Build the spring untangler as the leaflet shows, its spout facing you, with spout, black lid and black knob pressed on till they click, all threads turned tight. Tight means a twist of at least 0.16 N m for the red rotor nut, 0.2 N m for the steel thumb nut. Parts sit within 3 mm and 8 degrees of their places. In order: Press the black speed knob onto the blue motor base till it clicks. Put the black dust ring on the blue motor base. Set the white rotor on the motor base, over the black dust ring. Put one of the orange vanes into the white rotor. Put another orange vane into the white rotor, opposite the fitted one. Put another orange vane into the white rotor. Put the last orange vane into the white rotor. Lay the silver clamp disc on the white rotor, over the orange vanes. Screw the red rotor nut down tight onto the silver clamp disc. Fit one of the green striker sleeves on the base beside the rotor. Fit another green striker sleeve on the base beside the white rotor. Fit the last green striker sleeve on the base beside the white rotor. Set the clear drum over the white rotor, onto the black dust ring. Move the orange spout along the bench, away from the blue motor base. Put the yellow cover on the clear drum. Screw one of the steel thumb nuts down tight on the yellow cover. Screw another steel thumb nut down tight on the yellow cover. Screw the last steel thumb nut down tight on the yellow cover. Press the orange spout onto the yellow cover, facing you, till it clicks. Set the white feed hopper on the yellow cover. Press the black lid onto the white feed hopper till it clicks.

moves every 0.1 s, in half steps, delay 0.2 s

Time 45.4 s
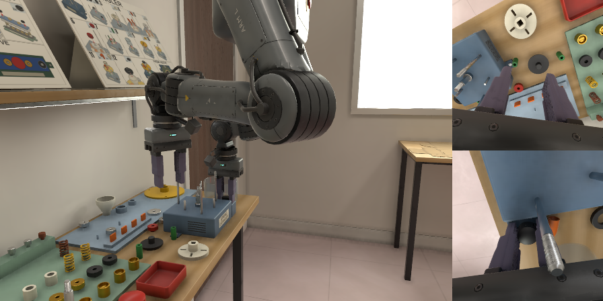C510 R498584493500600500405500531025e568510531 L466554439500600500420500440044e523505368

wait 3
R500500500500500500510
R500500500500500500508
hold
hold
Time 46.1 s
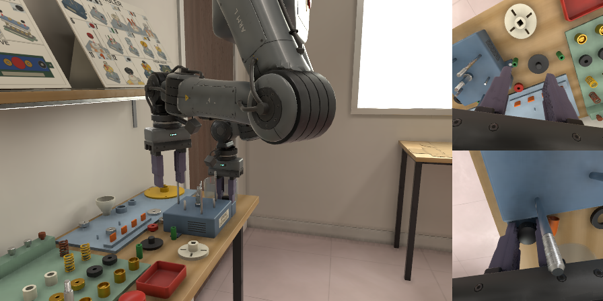C510 R498584493500600500405500531025e568509531 L466554439500600500420500440044e523505368

hold
hold
R500498500
R498478499
R494456498499498502516e418510603
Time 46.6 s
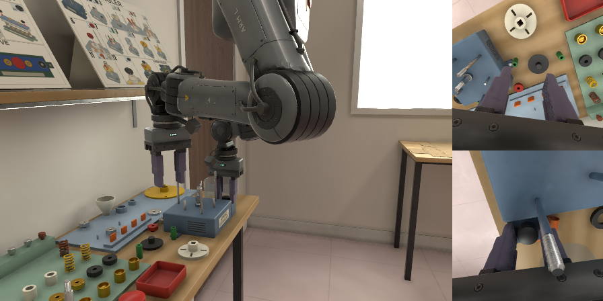C510 R498584493500600500405500531033e568509531 L466554439500600500420500440044e523505368

R472460516504488510500e416500613
R446476536510474524500e450488574
R426492537510464522500e509492515
R418508535508458512500e547498461
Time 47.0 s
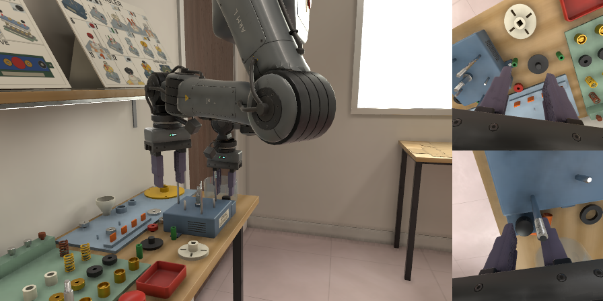C510 R496577494496600502404495527037e555511548 L466554439499600500420500440044e522505368

R424524536503458499500e554508416
R441540532500464485500e533518390
R458546528498470480500e499520393
R470538520495478481500e479518420
